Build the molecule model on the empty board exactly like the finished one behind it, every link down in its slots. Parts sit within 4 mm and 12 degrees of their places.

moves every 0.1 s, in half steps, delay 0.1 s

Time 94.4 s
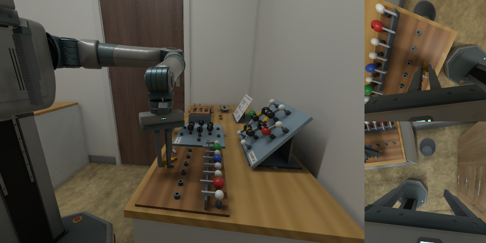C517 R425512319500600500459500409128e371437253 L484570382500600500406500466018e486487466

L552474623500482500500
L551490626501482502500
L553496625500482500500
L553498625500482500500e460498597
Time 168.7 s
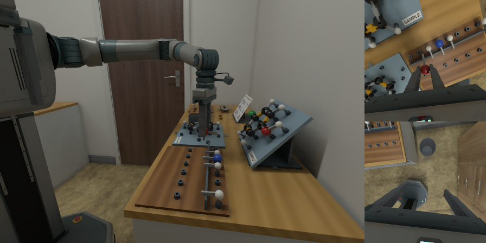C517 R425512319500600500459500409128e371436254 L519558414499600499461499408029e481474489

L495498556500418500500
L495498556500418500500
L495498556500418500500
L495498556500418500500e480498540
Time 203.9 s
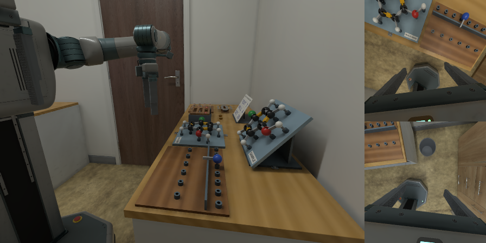C517 R425512319500600500459500409128e371437253 L467537425500600500536500407127e470465509

done
